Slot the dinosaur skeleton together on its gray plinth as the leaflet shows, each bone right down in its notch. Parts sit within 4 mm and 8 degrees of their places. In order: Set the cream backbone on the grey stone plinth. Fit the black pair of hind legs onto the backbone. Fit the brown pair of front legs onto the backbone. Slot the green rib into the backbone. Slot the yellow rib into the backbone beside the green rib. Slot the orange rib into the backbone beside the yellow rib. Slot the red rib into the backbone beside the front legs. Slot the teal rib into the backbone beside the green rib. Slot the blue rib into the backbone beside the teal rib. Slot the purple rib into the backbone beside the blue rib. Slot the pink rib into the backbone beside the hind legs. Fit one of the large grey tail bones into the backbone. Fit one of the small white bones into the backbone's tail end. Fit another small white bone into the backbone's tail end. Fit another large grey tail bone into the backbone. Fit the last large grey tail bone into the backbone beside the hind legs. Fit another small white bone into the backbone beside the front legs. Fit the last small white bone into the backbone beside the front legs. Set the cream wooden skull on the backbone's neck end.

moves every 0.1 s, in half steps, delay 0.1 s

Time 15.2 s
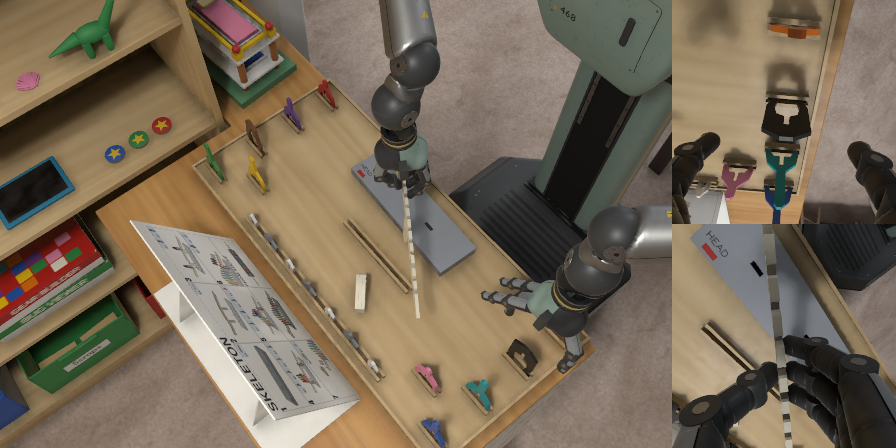C562 R518775418510599502599490511001t500488644i523507646m500507646r477507646e509666485 L569780342486599491561502421106t500563645i523397629m500440647r477397629e649685343

R514506525498438501500e499502498
R516510528500440500500e496506498
R514518525500456500500
R510526520500478500500 L500498503
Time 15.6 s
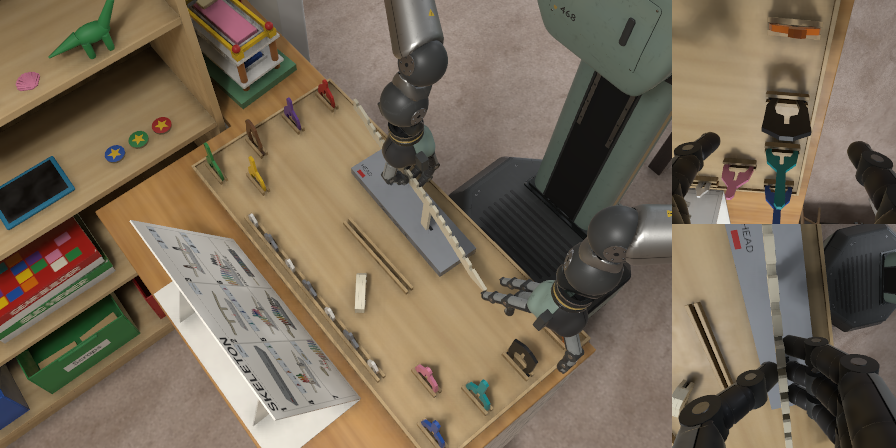C562 R520777423508599505584490553001t500488644i523507646m500507646r477507646e509666486 L569780342486599491561502421106t500563645i523397629m500440647r477397629e649685343

R507522512
R502508506
hold
hold
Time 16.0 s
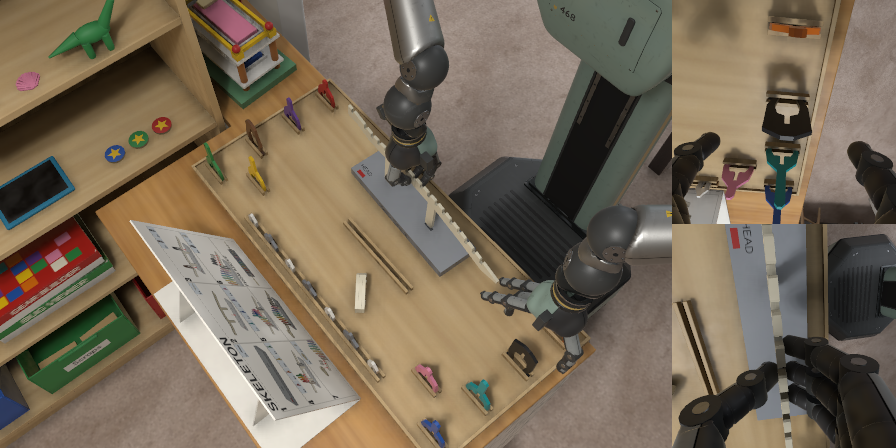C562 R521781425508599506581490557001t500488644i523507646m500507646r477507646e508667485 L569780342486599491561502421106t500563645i523397629m500440647r477397629e648685343

R501500502 Lt500498500m500501500
R501502502 L500502500t500494500m500504500
R501506504499502498500 L499506498t500491500m500508500
R501508504 L497508500t500489500m500510500
R500510503 L497508500m500511500
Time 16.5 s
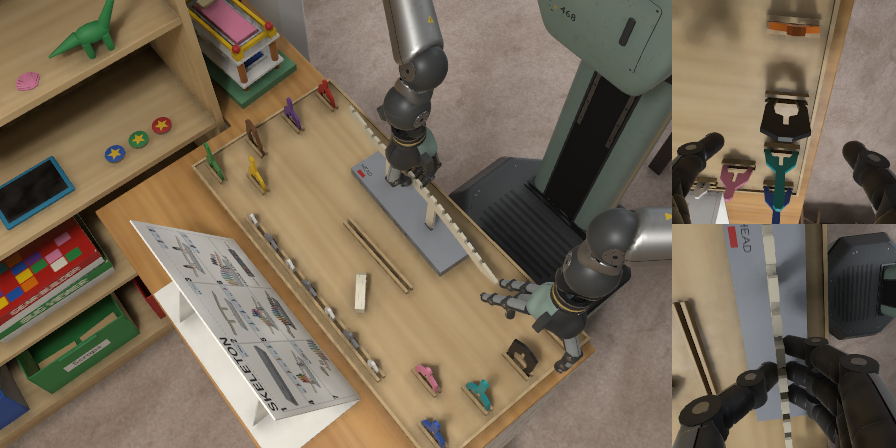C562 R522782425509599506582490557001t500488644i523507646m500507646r477507646e508668485 L569781342486599491561502421095t500557645i523397629m500445647r477397629e648685343

R500508503 L496508498t500494500m500511500
R501508502 L498508497t500495500m500511500
R501508502 L499508498t500494500m500504500
R500510503e492518496 L499508498t500493500m500505500e495514496
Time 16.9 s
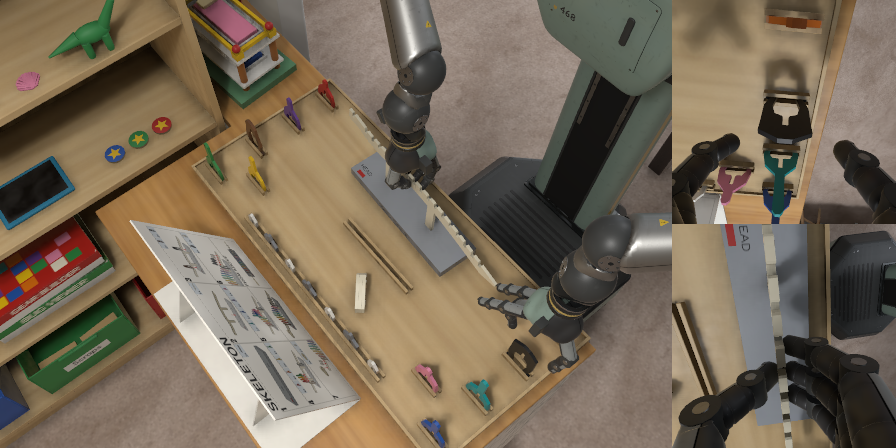C562 R521784425509599506582490557001t500488644i523507646m500507646r477507646e507670485 L568783341486599491561502421075t500550646i523397629m500457647r477397629e647686343

R501510504e489524499 L497508500t500492500e496520495
R500510503e489522499 L497508500t500501499i500501501m500506499r500501501e496518495
R500504503e495512496 L497506500i500500499m500501500r500500499
Re498506497 L500506500t500501500i500500499r500500499
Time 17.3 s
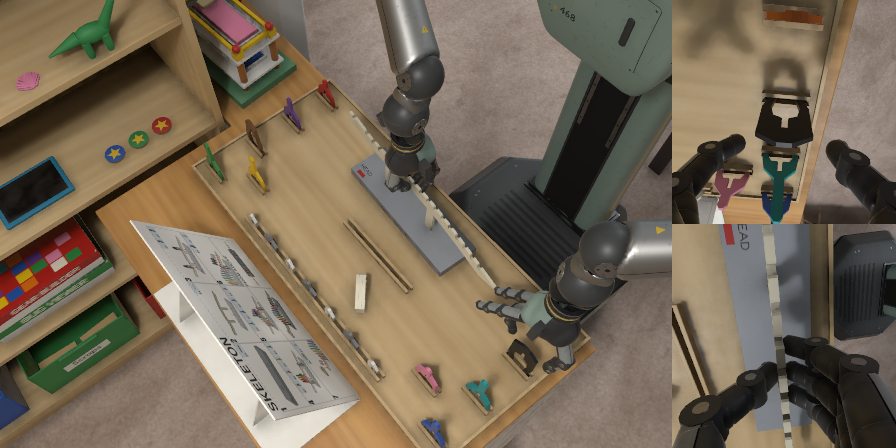C562 R521786425509599506582490557001t500488644i523507646m500507646r477507646e505673485 L568785340486599491561502421066t500545645i523398629m500462646r477398629e647689342

L501508502t500496500i500499499m500499500r500499499
L500508503
L500508503t500495500
L501508502t500498500i500501501m500504500r500501501
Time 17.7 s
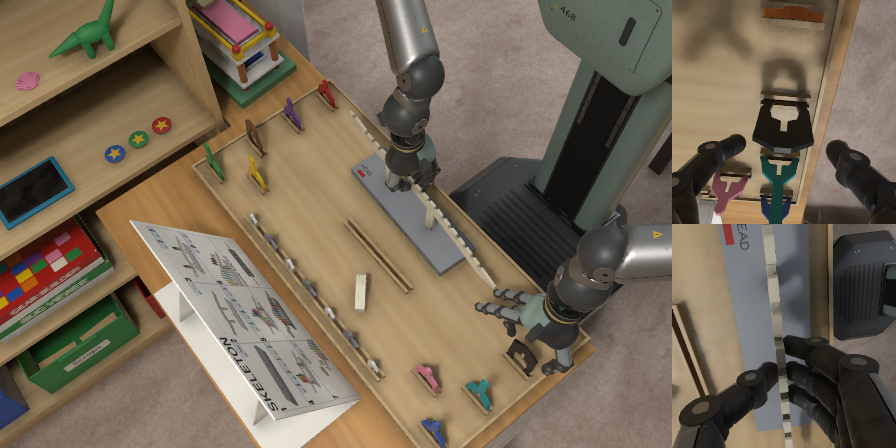C562 R521786425509599505582490557001t500488644i523507646m500507646r477507646e505674485 L567787340486599491561502421065t500544645i523397628m500461647r477397628e646690341

L501508502t500494500i500505504m500511499r500505504
L500508503t500499500i500501501m500501500r500501501
L501508504t500499500m500496500
L502506503
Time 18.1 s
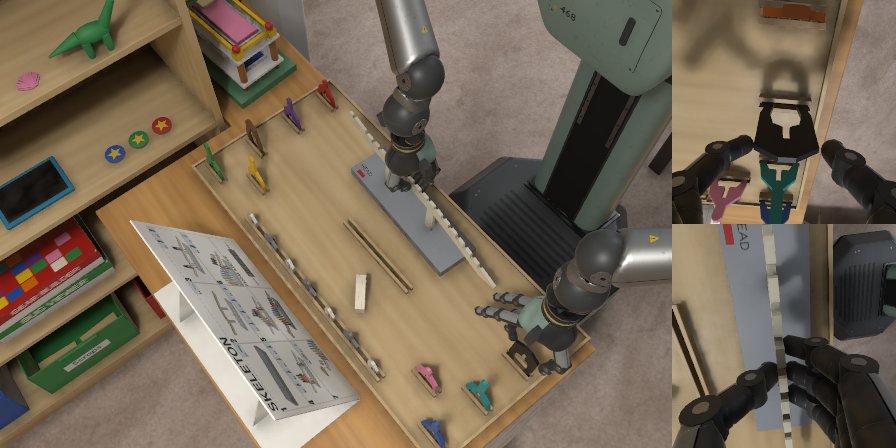C562 R521786425509599505582490557001t500488644i523507646m500507646r477507646e505674485 L567790340486599491561502421057t500540645i523399630m500466646r477399630e646691341

L501506502i500499499m500496500r500499499
L500506503
L500504503
hold
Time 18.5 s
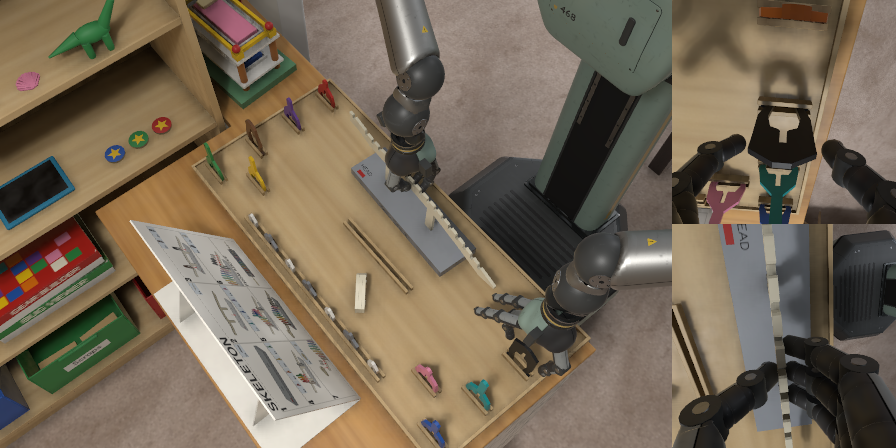C562 R521786425509599506582490557001t500488644i523507646m500507646r477507646e505674485 L567791340486599491561502421062t500541645i523398629m500461646r477398629e645692341

hold
hold
Rt500512494i500495498m500494498r500494498
hold
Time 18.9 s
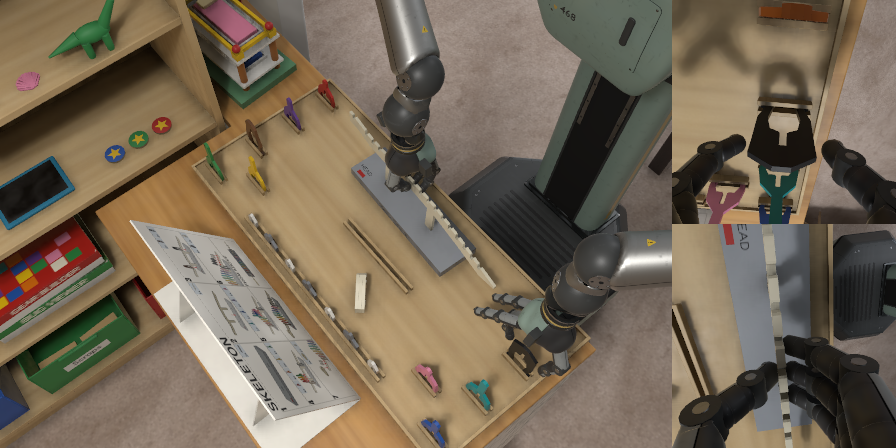C562 R521786425509599505582490557001t500488644i523507646m500507646r477507646e505674485 L567792340486599491561502421062t500541645i523398629m500461646r477398629e645692341

hold
hold
hold
hold
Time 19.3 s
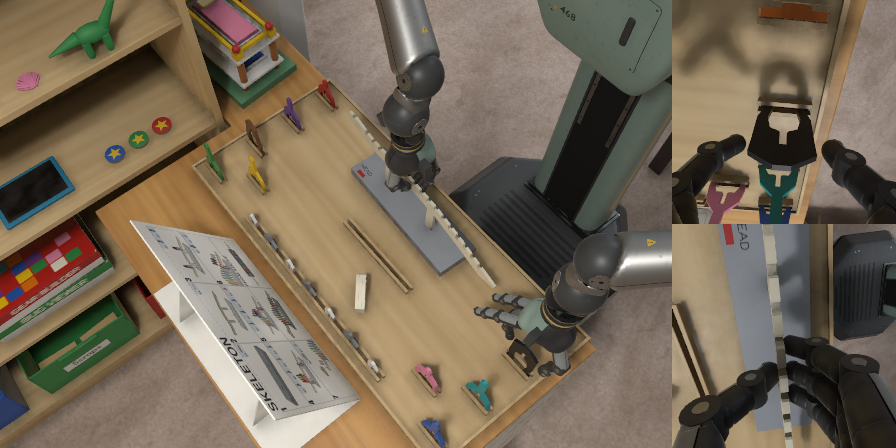C562 R521786425509599505582490557001t500488644i523507646m500507646r477507647e505674485 L567791340486599491561502421062t500541645i523398629m500461646r477398629e645692341

hold
Rt500511495i500496499m500495498r500495498
Rt500500501i500510504m500506502r500508502
Rt500476508i500536507m500526507r500539507
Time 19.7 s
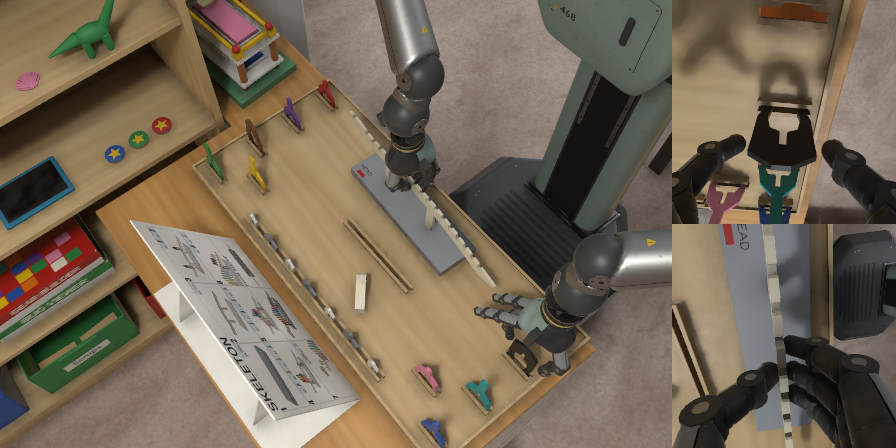C562 R521786425509599505582490557001t500488644i523508647m500507646r477507647e505674485 L567791340486599491561502421062t500541645i523398629m500461646r477398629e645692341

Rt500454506i500573496m500552504r500577495
Rt500443501i500585479m500558498r500578486
Ri500563476m500543494
Rt500472494m500524494r500525486
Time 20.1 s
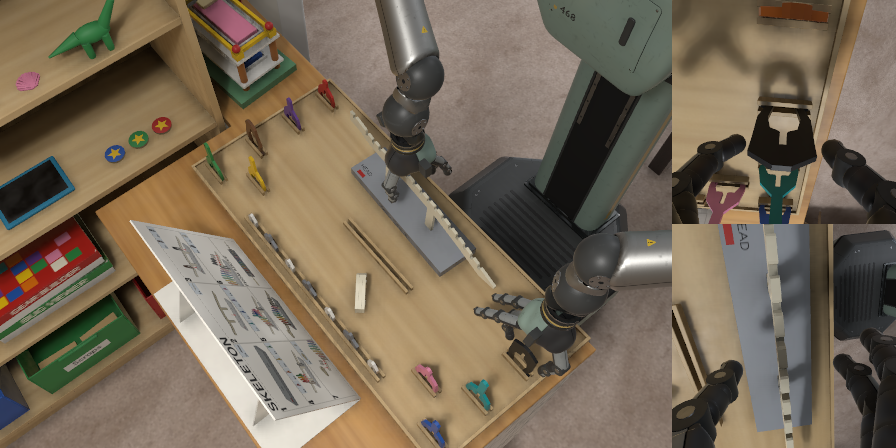C562 R521787425509599505582490557094t500447651i523582643m500558651r477580645e505674485 L567792340486599491561502421062t500541645i523398629m500461646r477398629e645692341

Rt500485496i500512491r500513491
Rt500491497r500511491
R500494503t500497498m500499499 Lt500498500m500502500
R495476506t500503499m500495500 Lt500495500m500505500
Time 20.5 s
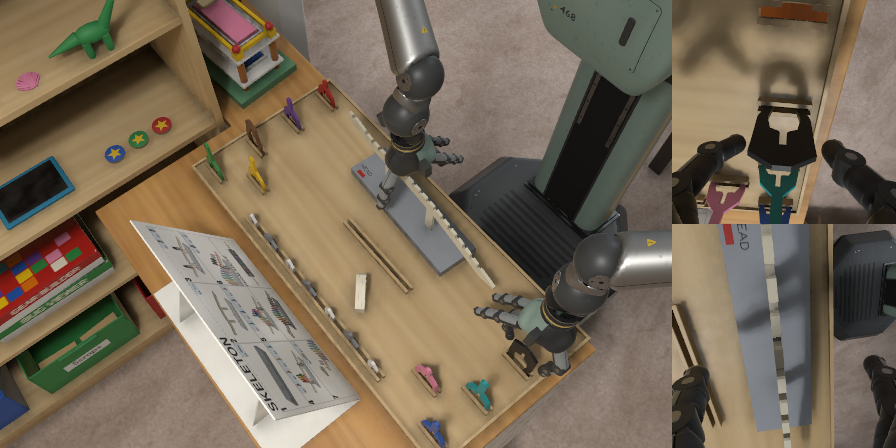C562 R521786425509599505582490557126t500427646i523603629m500573647r477600631e505674485 L567791340486599491561502421062t500541645i523398629m500461646r477398629e645692341

R481462512500504500500t500507499m500492500 L501496502500502503500e502512499
R448464530497520500500t500509499m500490500r500503497 Lt500495500m500505500
R414472549496538501500t500510499m500489499e467510578 L501492504498500501500t500495500m500505500
R392480560494552499500t500508499m500490499e459526594 L498468507499500498500t500495500m500505500
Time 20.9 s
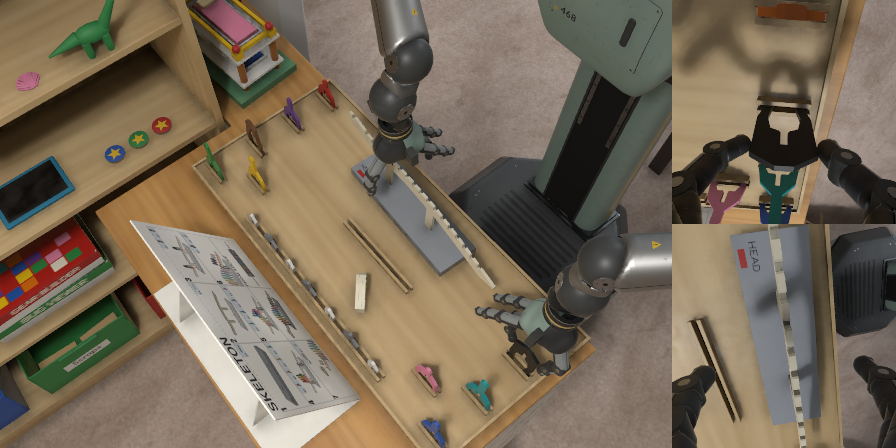C562 R513780429509600503587491548111t500435645i523603629m500563647r477599632e504671491 L568791339484598491560502420053t500536645i523398629m500466646r477398629e647694341

R389488562493560500500t500507500m500490500e467526591 L493444513500506497500t500498500m500502500
R392492560491564502500t500506500m500496500e469538592 L482426536502528499500t500494498i500503502m500510498r500503502
R397494556492566503500t500506500m500496500e475540582 L473418561500550500500t500489497i500506505m500518496r500506505
R403498557494564505500t500499500i500499501m500493500r500503497 L469430574500560500500t500487497i500506505m500521495r500506505
